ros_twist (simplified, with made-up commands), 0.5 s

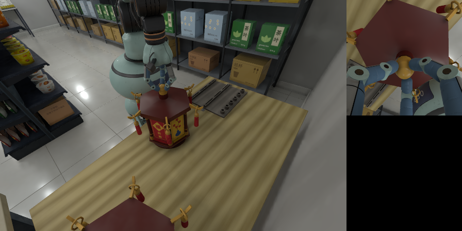R 260 -172 258, 0 0 -100, -100 1 0, 22, tips 0 -19 146, 18 6 146, -14 13 146. Base. Camera 592 -515 562, -47 55 -69, 80 59 -8

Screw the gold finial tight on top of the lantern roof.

twist: {linear: {x: 0.001, y: 0.000, z: -0.003}, angular: {x: 0.00, y: 0.00, z: 0.03}}
gripper: {position: 0.026}
thumb: {thumb_x: 0.000, thumb_y: -0.016, thumb_z: 0.004}
index: {index_x: 0.027, index_y: -0.003, index_z: 0.006}
middle: {middle_x: -0.009, middle_y: 0.026, middle_z: 0.006}
cmd_vel: {linear: {x: 0.000, y: 0.000}, angular: {z: 0.000}}
